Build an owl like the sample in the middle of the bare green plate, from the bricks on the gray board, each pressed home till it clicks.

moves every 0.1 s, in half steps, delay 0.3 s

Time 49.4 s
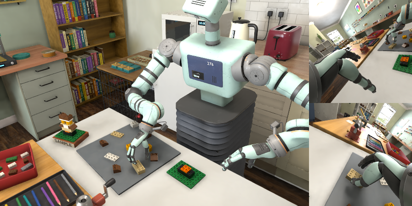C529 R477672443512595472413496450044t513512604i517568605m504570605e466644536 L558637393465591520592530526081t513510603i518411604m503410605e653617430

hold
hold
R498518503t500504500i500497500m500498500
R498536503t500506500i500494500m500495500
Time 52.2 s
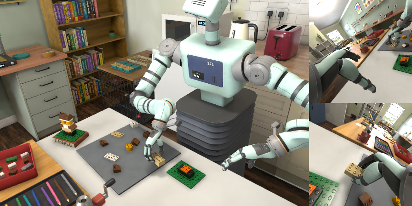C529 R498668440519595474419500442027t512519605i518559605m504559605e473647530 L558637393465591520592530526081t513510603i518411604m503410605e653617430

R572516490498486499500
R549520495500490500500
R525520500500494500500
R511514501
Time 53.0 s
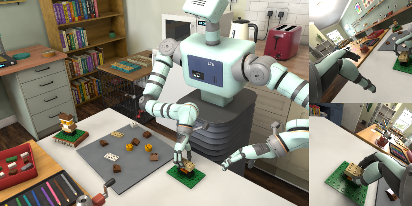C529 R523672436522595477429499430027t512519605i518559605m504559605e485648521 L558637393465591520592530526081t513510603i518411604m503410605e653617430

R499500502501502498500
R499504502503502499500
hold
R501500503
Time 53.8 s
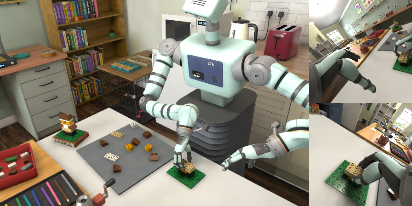C529 R523674436522595478428500430027t513519605i518559605m504559605e486648520 L558637393465591520592530526081t513510603i518411604m503410605e653617430

R498498503498498499500
R497496505498496499500t500511497
R497498505
hold
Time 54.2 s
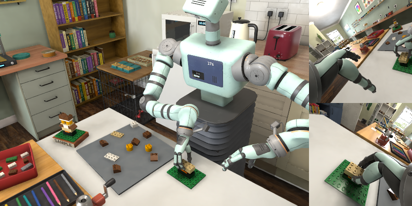C529 R523674436522595478428500430027t513519605i518559605m504559605e486648520 L558637393465591520592530526081t513510603i518411604m503410605e653617430

R501498503
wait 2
R501500503t501518495i499488497m500494498
R501502503t502526491i499483495m500491497
R501506503502500501500
R498510503t501526491i500482495m500490497
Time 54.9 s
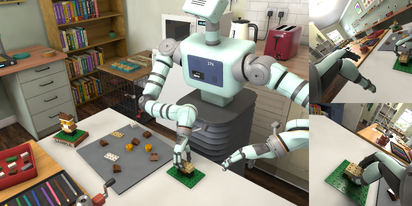C529 R523674436523595477429500429027t513519604i518559605m504559605e485648521 L558637393465591520592530526081t513510603i518411604m503410605e653617430

R498510503
R498510503
hold
hold
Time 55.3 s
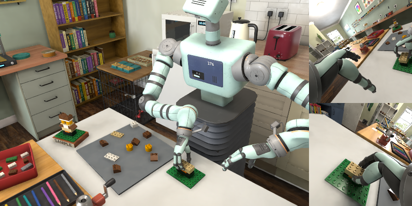C529 R523675436523595478430500429026t513520604i517559605m503559605e485648521 L558637393465591520592530526081t513510603i518411604m503410605e653617430

R501502503500500500500t500520494i499487496m500493498
R501498503t500507498i500495499m500498499
R501496503t500499500i500501500m500501500
Rt500499500i500501500m500501500
R500496504t500499500i500502500m500502500
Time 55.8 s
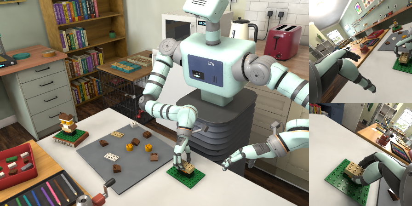C529 R523675436522595477429500429026t513520604i518558605m503559605e485649522 L558637393465591520592530526081t513510603i518411604m503410605e653617430

R498494503t500498500i500502500m500502500e493494496
R496484502t500494500i500506500m500506500e491492495
R489474503t500489500i500510500m500510500e490492497
R470470504500492500500t499492500i500508500m500508500
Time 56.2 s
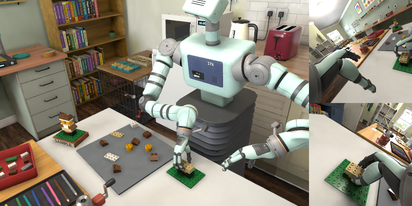C529 R523675436523595478429500429030t514518604i518561605m503561605e485649522 L558637393465591520592530526081t513510603i518411604m503410605e653617430

R449468505501484503500
R432470507501476503500
R419478509502468504500
R413486508502464504500
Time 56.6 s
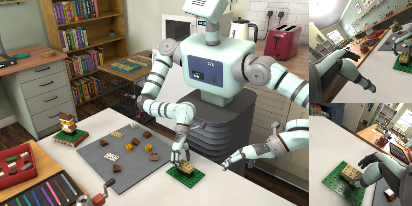C529 R520671436523595478431500427047t513509604i518569605m503569605e481647522 L558637393465591520592530526081t513510603i518411604m503410605e653617430

R414490506502464504500
R413494508502466504500
R413496508502466505500
R414500509502464505500
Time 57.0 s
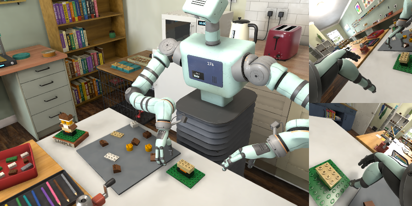C529 R503667438524596485449500414050t513508604i518570605m503571605e466639528 L558637393465591520592530526081t513510603i518411604m503410605e653617430

R414502509502464505500
R413506508501464507500
R414508509501464507500
R417510508499464506500
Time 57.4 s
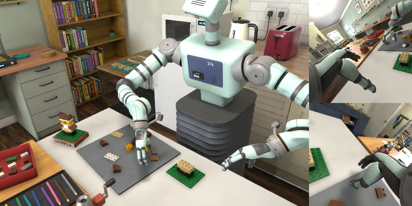C529 R484667439524597494474500403050t513508604i518570605m503571605e456631536 L558637393465591520592530526081t513510603i518411604m503410605e653617430

R417512508499466506500
R429516508499468506500
R446518506500472504500
R468514505500480504500
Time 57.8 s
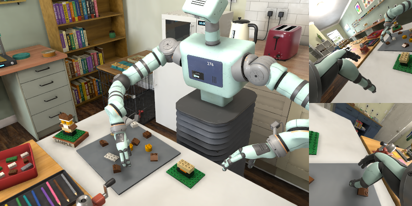C529 R464669441521598500501500400050t513508604i518570605m503571605e453626538 L558637393465591520592530526081t513510603i518411604m503410605e653617430

R485508505500490504500
R495504504499496502500
hold
hold
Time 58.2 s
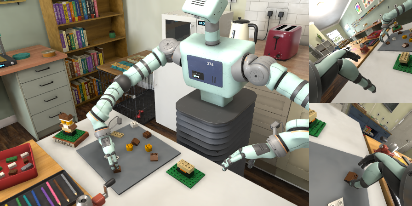C529 R452673442518598503521499402050t513508604i518570605m503571605e454626533 L558637393465591520592530526081t513510603i518411604m503410605e653617430

hold
R502518504t500506500i499495500m500495500
R502536504502500501500
R500532504t500506500i500495500m500495500
